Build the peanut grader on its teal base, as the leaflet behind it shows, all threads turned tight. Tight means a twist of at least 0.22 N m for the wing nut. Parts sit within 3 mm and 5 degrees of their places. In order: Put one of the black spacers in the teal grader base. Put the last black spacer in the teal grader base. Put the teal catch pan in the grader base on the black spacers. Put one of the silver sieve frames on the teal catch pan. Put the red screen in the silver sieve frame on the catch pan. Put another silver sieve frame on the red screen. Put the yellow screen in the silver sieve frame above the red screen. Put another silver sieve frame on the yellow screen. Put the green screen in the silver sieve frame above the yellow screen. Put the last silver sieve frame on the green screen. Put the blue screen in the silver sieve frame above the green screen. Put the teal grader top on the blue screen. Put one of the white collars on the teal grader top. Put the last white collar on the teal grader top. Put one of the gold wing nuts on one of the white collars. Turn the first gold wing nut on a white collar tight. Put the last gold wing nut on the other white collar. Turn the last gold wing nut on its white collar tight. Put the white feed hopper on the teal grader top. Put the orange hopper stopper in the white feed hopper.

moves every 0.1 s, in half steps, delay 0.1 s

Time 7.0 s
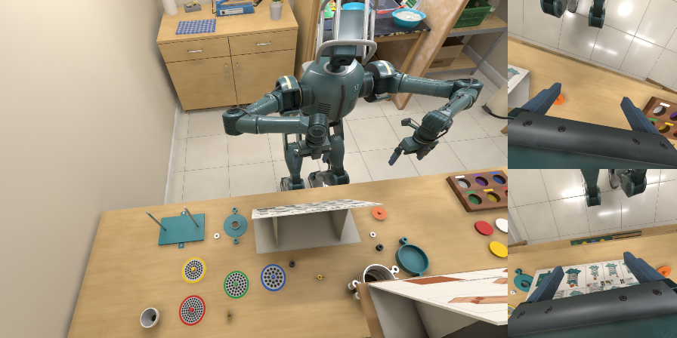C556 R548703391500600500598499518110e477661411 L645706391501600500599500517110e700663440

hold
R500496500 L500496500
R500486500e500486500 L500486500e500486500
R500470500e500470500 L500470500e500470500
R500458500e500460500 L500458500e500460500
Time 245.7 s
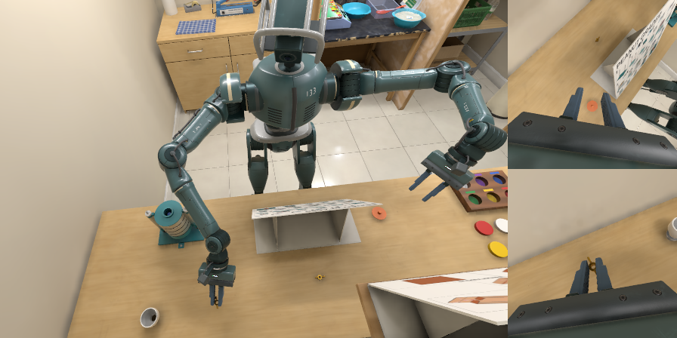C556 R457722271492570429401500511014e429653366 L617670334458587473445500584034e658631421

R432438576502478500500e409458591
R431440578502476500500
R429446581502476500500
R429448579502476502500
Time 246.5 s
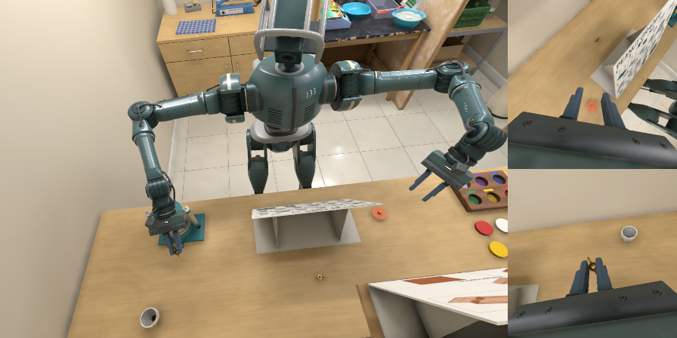C556 R428696307518570431403500475014e396648412 L617670334458587473445500584034e658632421

R426458585502474500500
R425460588502474500500
R423464588502476500500
R421468589500478500500e508536558
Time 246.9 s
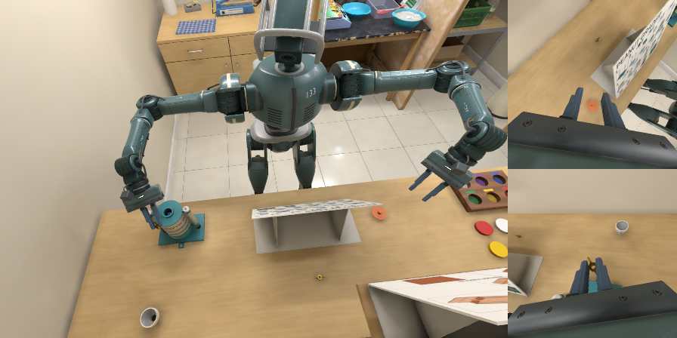C556 R412687325531570436410500457014e394657432 L617670334458587473445500584034e658632421

R421476589500480500500e510534547
R422488586502482500500e510528537
R434508573502486500500e508520527
R447522558500490500500e510520527
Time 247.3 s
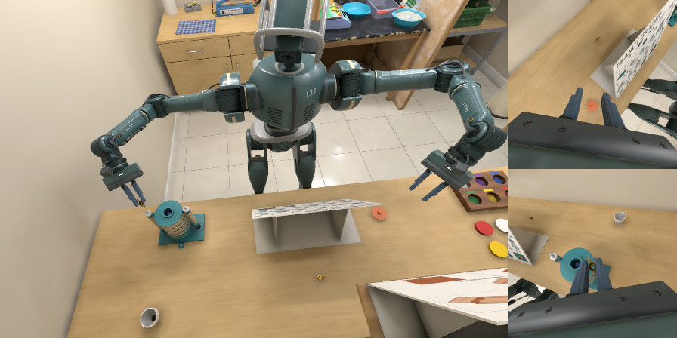C556 R395683344539570441417500445014e396665443 L617670334458587473445500584034e658631422

R467528536
R486526513
R497516503
R498506500
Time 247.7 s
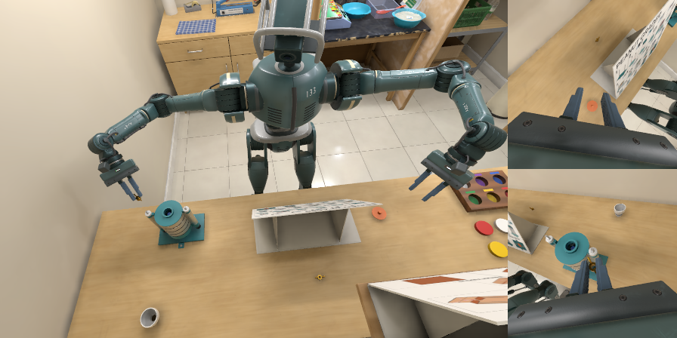C556 R390688350541570442419500442014e397668447 L617670334458587473445500584034e658631422

hold
R500500500
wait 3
R516506478
R531510454
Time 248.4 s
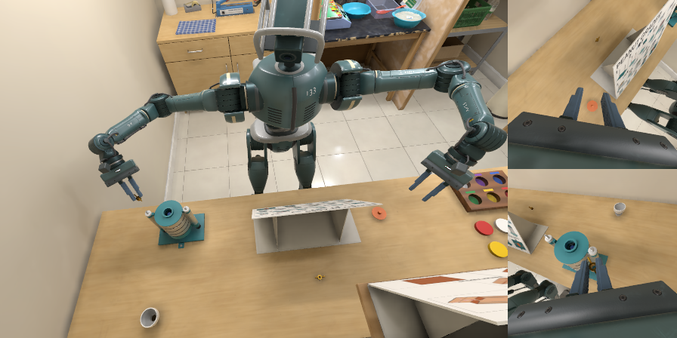C556 R390689350541570442419500442014e397668448 L617670334458587473445500584034e658631422

R534514450
R528516459
R515514476
R505514493e501508496
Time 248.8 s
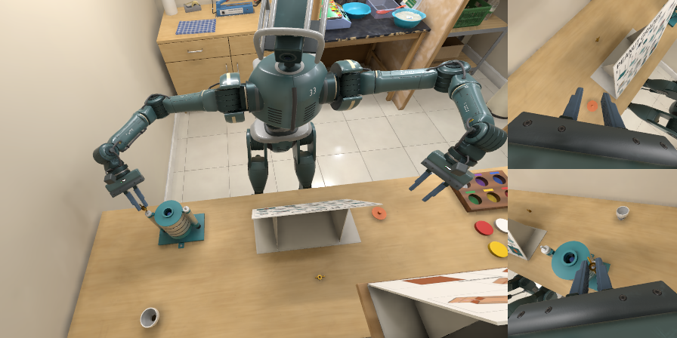C556 R396692341541570442419500442014e396665443 L617670334458587473445500584034e658631422

R500514500
R500514500
hold
hold
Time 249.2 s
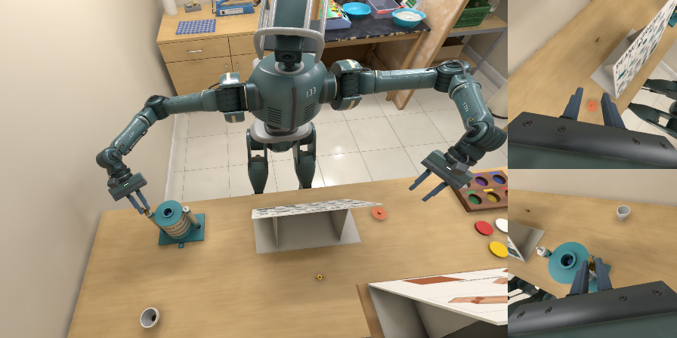C556 R397695340541570442419500442014e396666442 L617670334458587473445500584034e658631422

hold
R500506500
R500510500500504500500
R500510498500532502500
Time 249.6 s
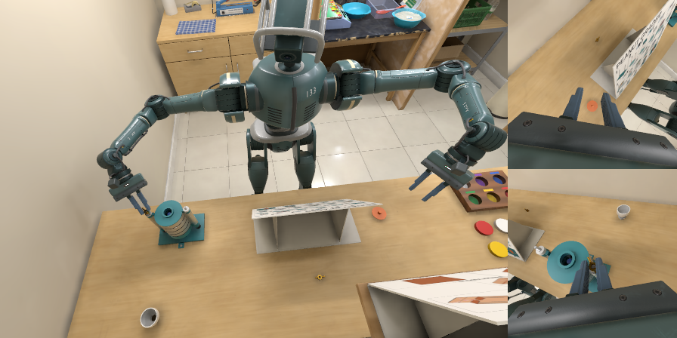C556 R397695340541570442418500442014e396666442 L617670334458587473445500584034e658631422

R498512498500562502500
R495512497500572500500e510502549
R496510499500572500500e509502531
R496510499502570500500e504504511
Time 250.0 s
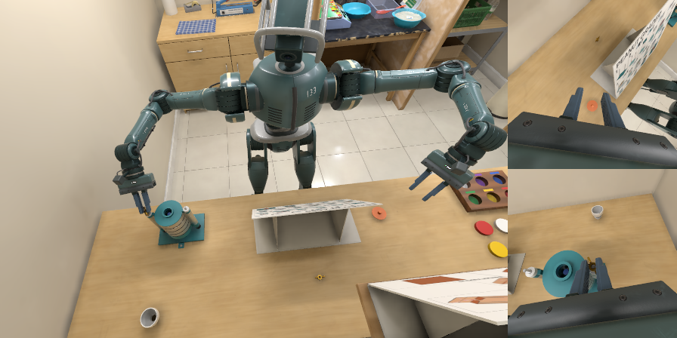C556 R396695340511570430401499483014e398666450 L618670335458587473445500584034e658631422

R496510499500570500500e499500494
R496510499500572500500e492494473
R496508499500576500500e486486452
R495506497498556500500e486484456
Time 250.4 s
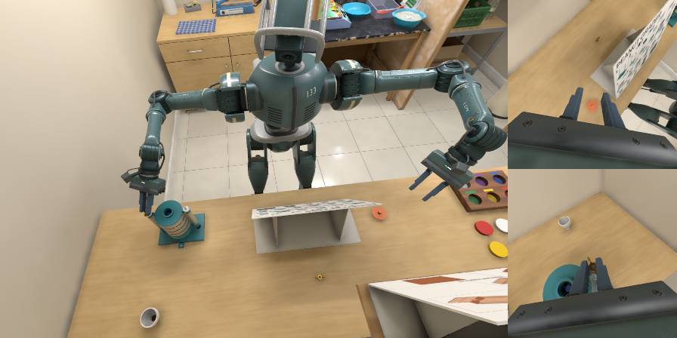C556 R396696340473570434407499537014e398666450 L617670335458587473445500584034e658631422

R497506497498526500500
hold
hold
R500502498
hold
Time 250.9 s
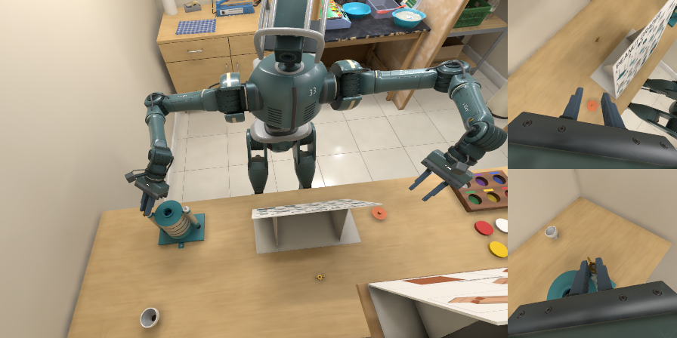C556 R395696340461570440416499554014e396664444 L617670334458587473445500584034e658631422

hold
hold
hold
R500500500
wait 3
R500500500500500500526
hold
hold
